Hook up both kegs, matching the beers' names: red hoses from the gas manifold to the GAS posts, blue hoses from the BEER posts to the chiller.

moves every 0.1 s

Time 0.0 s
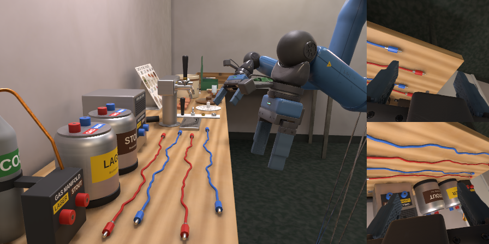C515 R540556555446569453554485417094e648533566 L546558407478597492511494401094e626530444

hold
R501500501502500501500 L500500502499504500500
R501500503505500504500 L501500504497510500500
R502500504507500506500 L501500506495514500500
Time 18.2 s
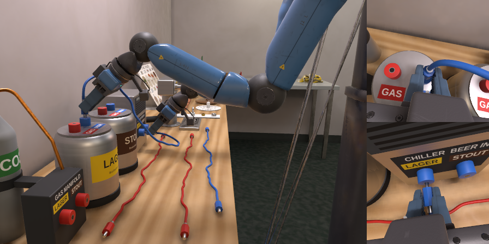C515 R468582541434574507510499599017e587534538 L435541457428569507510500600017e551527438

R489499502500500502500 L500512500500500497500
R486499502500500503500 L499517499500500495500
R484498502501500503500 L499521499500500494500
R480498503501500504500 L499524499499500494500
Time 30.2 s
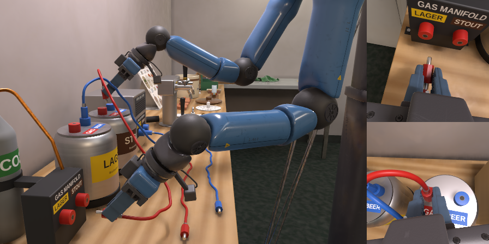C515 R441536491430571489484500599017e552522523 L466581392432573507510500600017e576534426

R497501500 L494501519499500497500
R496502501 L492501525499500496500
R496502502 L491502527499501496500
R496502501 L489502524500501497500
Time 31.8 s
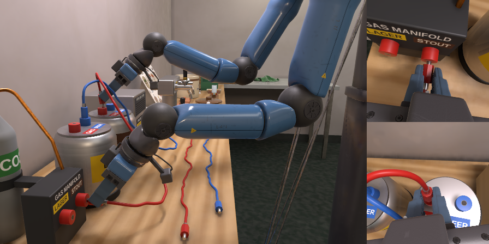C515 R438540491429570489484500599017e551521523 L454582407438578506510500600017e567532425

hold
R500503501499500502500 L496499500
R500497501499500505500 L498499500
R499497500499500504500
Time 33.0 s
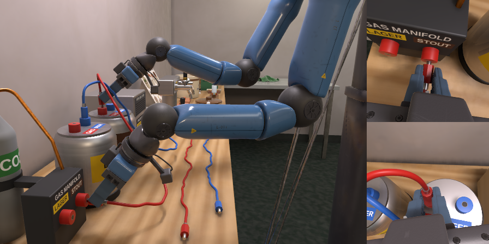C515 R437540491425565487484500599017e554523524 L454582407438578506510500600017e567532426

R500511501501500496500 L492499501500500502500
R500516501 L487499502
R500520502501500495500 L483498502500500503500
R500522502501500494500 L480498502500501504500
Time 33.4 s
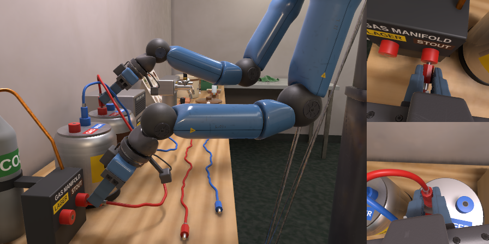C515 R437542491425565488484500599017e554522524 L454582407438578505509500600017e566532425

R500527502501500492500 L477497502500501505500
R499531503 L473497502500500506500
R498531503501500491500 L472497502
R498531503
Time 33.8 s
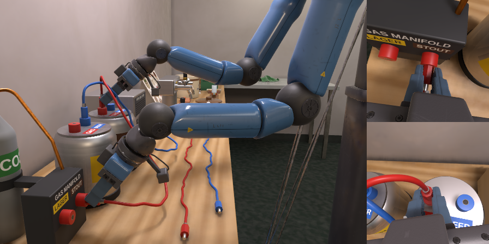C515 R438542491425566488483500599017e553522524 L452581407437578505509501600017e564531425

hold
R497530503
hold
hold
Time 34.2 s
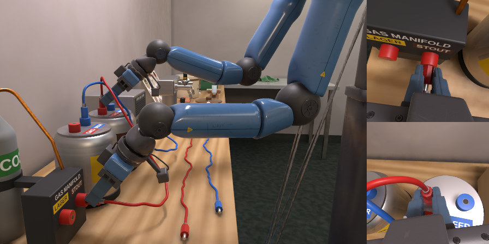C515 R438543491426566488483500599017e553522524 L452581407437578505509501600017e564531425

hold
R498515502500500496500 L488500502501501503500
R498504501500500499500 L498501501500501501510
R499502501 L500501501500501500506
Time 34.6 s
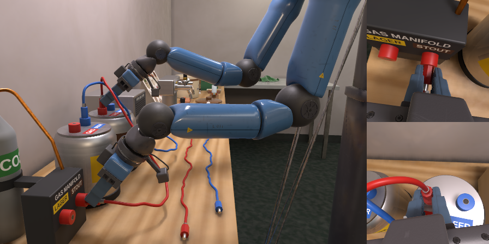C515 R438543491426566487483500599017e555523524 L452581407438578506510501600017e565532425

hold
hold
hold
R498502502
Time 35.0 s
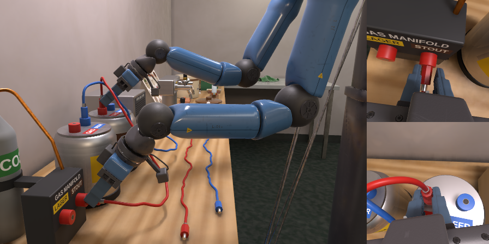C515 R438543491427567487483500599017e554523524 L452582408438578506510500599023e565532425

L500501500
L503501500
L504500500
L503500500
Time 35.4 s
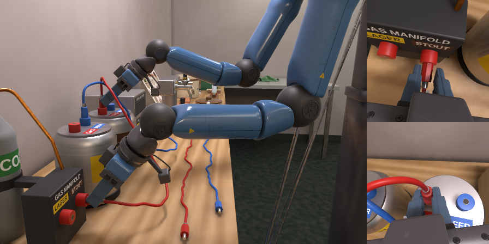C515 R438543491427567487483500599017e554523524 L453582407438578506510500599023e567532426

hold
hold
L499500500500500500477
hold
hold
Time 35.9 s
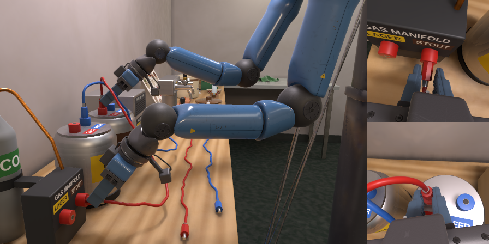C515 R438543491427567487483500599017e554523524 L454582407437578506510500599022e567532426

hold
hold
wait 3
R498503501 L496500501500500501500
R497504501 L492499501500500502500
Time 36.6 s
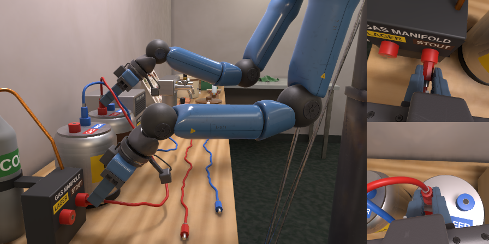C515 R438543491427567488483500599017e554523524 L454582407437578506510500599017e567532425

L489499501500500503500
R496504501 L486498501
R496505501 L483497501500499504500
L480497501
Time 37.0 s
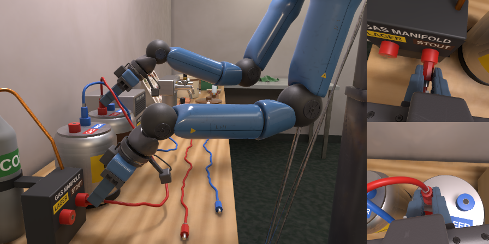C515 R438543491426566488483500599017e554523524 L454582407437578506510500600017e566532425

L479497501500500505500
hold
hold
L480497501
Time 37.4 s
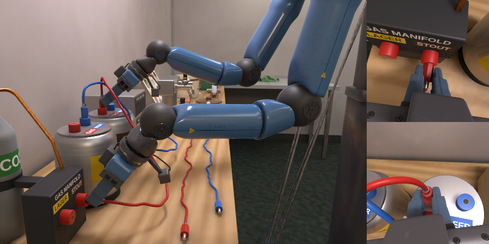C515 R438543491426566488483500599017e554523524 L453582407437578506510500600017e566532425

R495505501
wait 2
L478496502501500506500
L476496502
R494506502 L476496502500500506500
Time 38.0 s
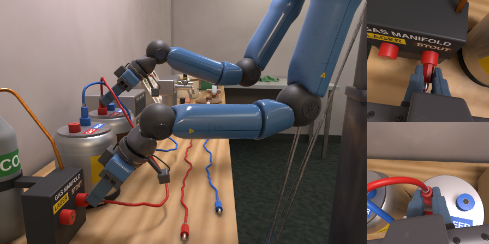C515 R438543491426566488483500599017e554523524 L453582407437578506510500600018e565532425

hold
hold
R496508501 L485498502500500504500
R497508501500500498500 L492499501500500502500
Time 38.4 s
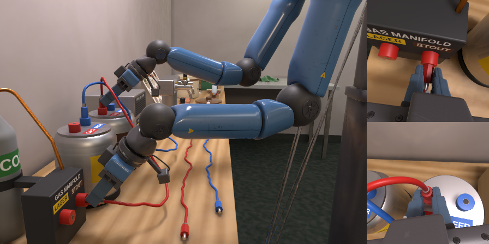C515 R438543491426566488483500599017e554523524 L453582407437578506510500600017e565532425

R498503501500500499500 L498500501500500500500
R498498501500500501500 L502501502500500499500
R498496501500501502500 L503501502
R497495501 L503501502500501499500
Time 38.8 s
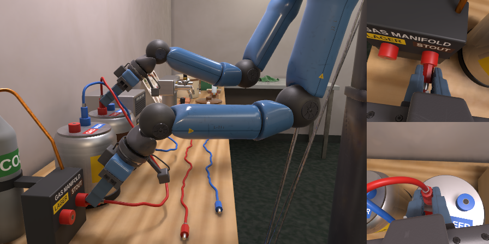C515 R438543491426566488483500599017e555523524 L453582407437578506509500600017e567532426

hold
hold
R499497501500500501516 L501500502500500499516
R499499501500500500500 L500500501500500500500
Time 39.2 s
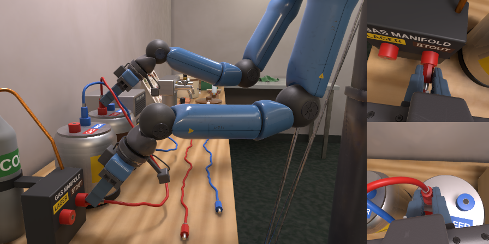C515 R438543491426567488483500599017e555523524 L453582407437578506509500600017e566532426

R500499501 L500500501
hold
hold
hold
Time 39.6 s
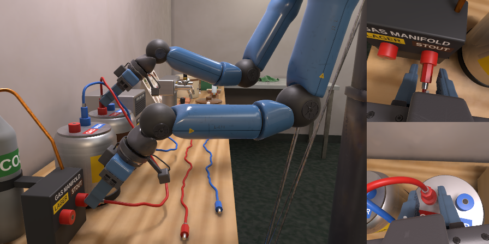C515 R438543491426567488484500599033e555523524 L453582407437578506510500600033e567532426

hold
hold
hold
R508494501501500500500 L505494499
R518488503502499500500 L510488499
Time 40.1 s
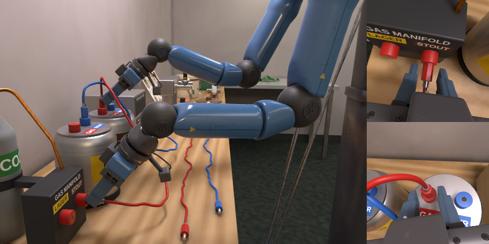C515 R440541491426567488483499599033e556524524 L454580407437578506510500600033e567532426

R526486506506499501500 L514486499500498500500
R532488508511499501503 L517486499500495500500
R539490510516498500500 L519487498500491500500
R544492512520497499505 L520490498500488500504
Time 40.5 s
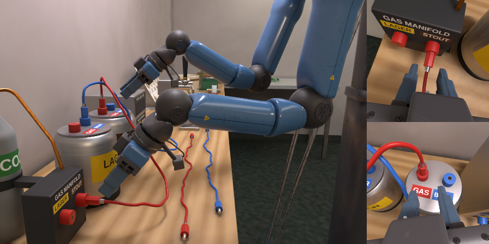C515 R456536496426567499480480596038e565528525 L462574406437578499499500600033e574533428

R548496514524496497500 L520494498500484500500
R549500517528495495500 L520497498500481500506
R546505521529495493500 L521499498500479501500
R542508525528496490504 L521499499500478501500
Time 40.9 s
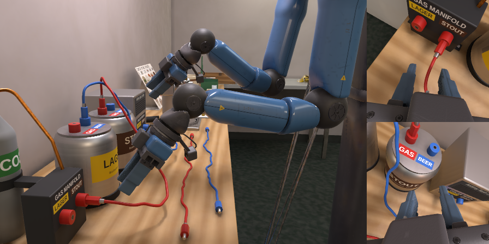C515 R476537504431569522471446579042e578532528 L471573405439577481470500595039e584534431

R536513531527496488500 L521500501500478500503
R529517537526495486500 L521501502500478500505
R523522542524494483500 L521501503500478500500
R520525545523495481505 L520500504500478500500
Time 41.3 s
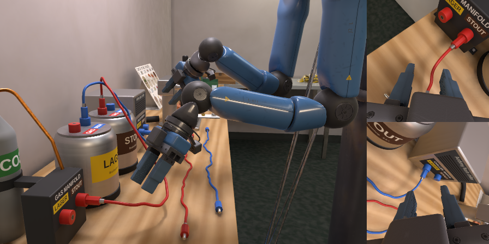C515 R488545521443570543451429551047e585533532 L480573407449577462440500580044e590534431

R518526547521495480500 L521501505500478500500
R518525547519494478500 L522501505500478500505
R518526547517494477500 L522501505500478500500
R518526546515494476504 L521502506500478500500
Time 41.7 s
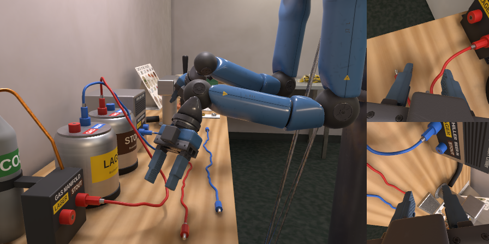C515 R496557542463572559425440526051e590534536 L490573409464577447417500556049e590534430

R518527545512494475500 L520504506500478500500
R518529543510494474500 L520506505500478500504
R517531541508494473500 L519508505500479500500
R516531538505494474504 L517509505500480500500
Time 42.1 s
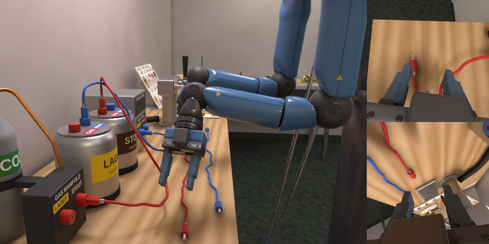C515 R504570561486573567405472511055e591534537 L499576412483577438403500526053e587534430

R513528532503494477500 L515510504500482500500
R511523525501495481500 L511509503500485500503
R508517518500497486500 L508507502500489500500
R505512511500498491500 L506505502500493499500
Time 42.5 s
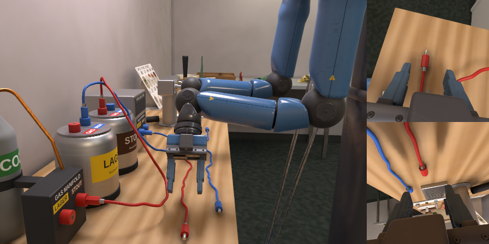C515 R508580572501573568400498504055e587534537 L503580413496576435400500505056e583534431

R503506505500499496500 L503502501
L501500500501499500500
hold
hold
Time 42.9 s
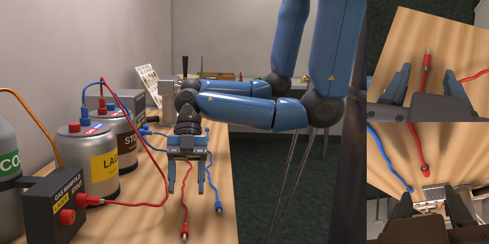C515 R508581572502573568400500503055e587534537 L504580413498577436400500503056e583534431

R501509507500500500490 L500510494500500500489
R501519514500500500478 L499520488500500500477
R502525518 L499526484
R502526519500499500483 L498527482500500500475
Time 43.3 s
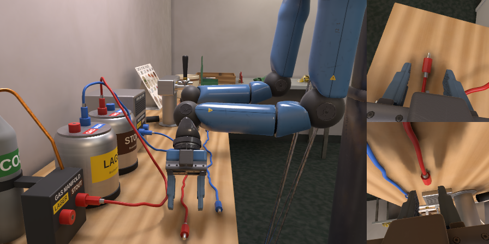C515 R509590579503573568400500503031e587534538 L504590407498577436400500503048e583534431

R502524516 L499525484
R501519511500500501492 L500520489500500501482
R500512506 L500513494
R500507503500500500477 L500507497500500500477
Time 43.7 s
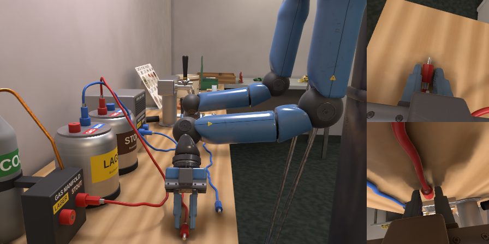C515 R509597583502573568400500503018e585534539 L503597403498577436400500503018e582534431

R500503501 L500503499
hold
hold
hold
hold
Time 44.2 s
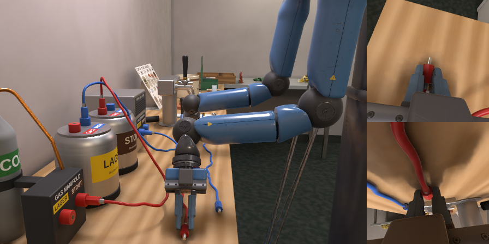C515 R509597583502573568400500503017e585533539 L503597403498577436400500503017e581534431

R500495492500500502500 L500496500500501500500
R499487483500501504500 L499490501500502500500
R496479475500502507500 L498485501500504500500
R495474470499502510500 L496484501500507500500
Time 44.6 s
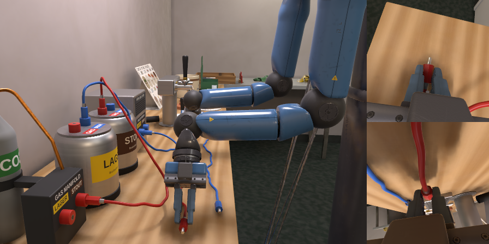C515 R508591575497573568400491505017e588534538 L502593403495577436400500508017e583534431

R492470465499503514500 L493484499500510500500
R490468460499504517500 L491486496500512500500
R488466457497504519500 L487489494500514500500
R486465456495504521500 L484492493500516500500
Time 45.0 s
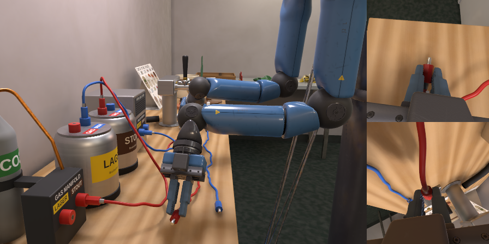C515 R504576557481573566407465511017e592534537 L497587401483577438404500527017e587534431

R486465455493505522500 L484494492500518500500
R486465455491505523500 L484494492500518500500
R485465454489504522500 L484493492500518500500
R485465454487504521500 L484494493500518500500
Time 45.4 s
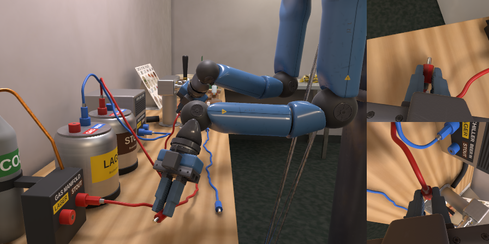C515 R498560536460572557425439525016e592534536 L490585398467577446415500553017e589534431

R485466453485505520500 L484495493500518500500
R484467453484505519500 L484494492500518500500
R483470452483504517500 L484494492500518500500
R481473451482504516500 L484494493500518500500
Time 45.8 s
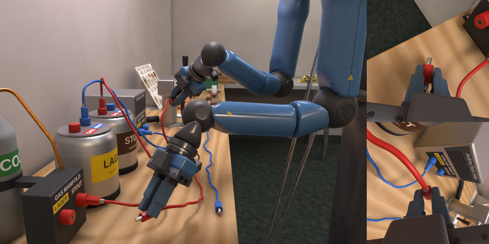C515 R491546515444571543446430547016e587533532 L483582394453577457433500574017e590534431

R477477450480504515500 L484493494500518500500
R475481449479503513500 L485493494500518500500
R474484448478503511500 L485494493500518500500
R472486447477504510500 L485494493500518500500
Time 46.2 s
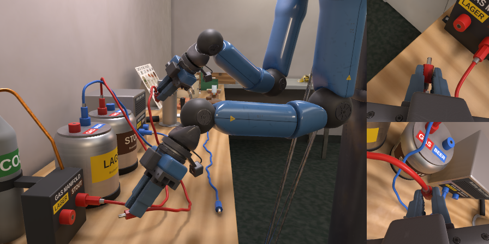C515 R480538492433570523462441571016e577531524 L476579391443577471456500590017e587534431

R472487447476504508500 L485494493500518500500
R472487447476503506500 L485494493500518500500
R471488448476503504500 L486496495500517500500
R470490450476503503500 L485497496500516500500
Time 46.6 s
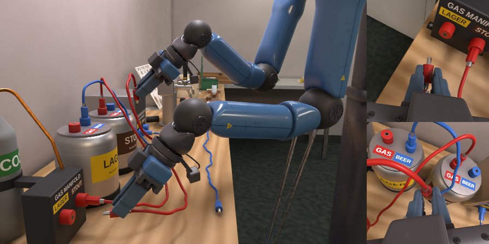C515 R467532468428569502471468590016e567526514 L470577388437577488481500598017e581534429

R467494455479502501500 L485499497500515500500
R463498460482502500500 L486501498500514500500
R459503465485502499500 L486505500500512500500
R458507470489501499500 L486508502500510500500
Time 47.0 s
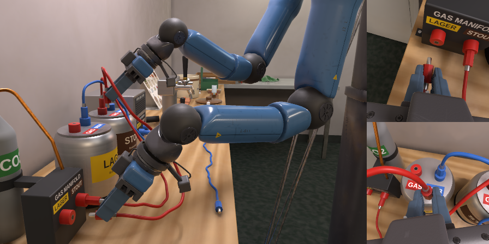C515 R451532450428569487475492596017e555517506 L463579388436577501501500600017e573533424

R461508478492500499500 L487508502500507500500
R467508484494500499500 L490506502500505500500
R476506489496500499500 L493504502500504500500
R483504494498500500500 L496503502500503500500
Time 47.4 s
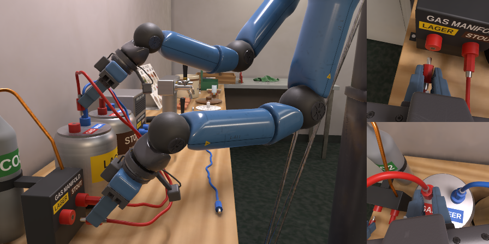C515 R438535443429568482475500597017e544507500 L458582388436577506509500600017e568532422

R492503498499500500500 L498501501500502500500
R498501500
hold
hold
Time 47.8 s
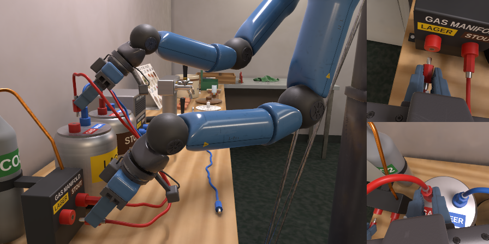C515 R436536442429568481475501597017e542506499 L458582389436577506510500600017e567532421

hold
hold
hold
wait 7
R497502499 L497498501
